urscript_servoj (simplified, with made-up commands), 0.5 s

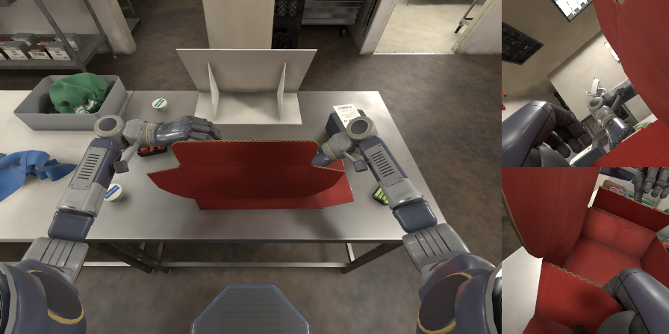R joints 44 44 -63 70 90 -94 -67, 433 -134 21, -30 21 -93, 5 98 21, 0, tips 16 45 121, 21 57 127, 4 55 127, -12 87 122, -28 94 107. L joints 52 44 -60 74 122 -85 -82, 470 106 154, 0 -75 -66, 0 66 -75, 40, tips 14 -21 124, 21 -76 125, 4 -76 125, -13 -77 122, -27 -79 109. Torso joints 514. Base. Head 0 55. Camera 103 0 604, 57 0 -82, 0 -100 0
right: servoj([0.7687, 0.7752, -1.0909, 1.2161, 1.5758, -1.6440, -1.1633])
right: rq_move(255)
right: set_thumb([0.016, 0.045, 0.121])
right: set_index([0.021, 0.057, 0.127])
right: set_middle([0.004, 0.055, 0.127])
right: set_ring([-0.012, 0.087, 0.122])
right: set_little([-0.028, 0.094, 0.107])
left: servoj([0.9010, 0.7620, -1.0512, 1.2902, 2.1338, -1.4769, -1.4334])
left: rq_move(149)
left: set_thumb([0.014, -0.021, 0.124])
left: set_index([0.021, -0.076, 0.125])
left: set_middle([0.004, -0.076, 0.125])
left: set_ring([-0.013, -0.077, 0.122])
left: set_little([-0.027, -0.079, 0.109])
set_torso([0.514])
set_base([0.000, 0.000, 0.0000])
set_head([0.0009, 0.9611])

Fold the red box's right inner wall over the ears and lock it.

right: servoj([0.7563, 0.7718, -1.0980, 1.1853, 1.5693, -1.6419, -1.1695])
right: set_thumb([0.017, 0.057, 0.116])
right: set_index([0.020, 0.048, 0.124])
right: set_middle([0.004, 0.046, 0.123])
right: set_ring([-0.012, 0.088, 0.122])
right: set_little([-0.028, 0.095, 0.107])
left: servoj([0.9197, 0.7312, -1.0112, 1.1070, 2.1656, -1.6210, -1.5863])
left: rq_move(137)
left: set_thumb([0.015, -0.016, 0.124])
set_base([0.000, 0.000, -0.0003])
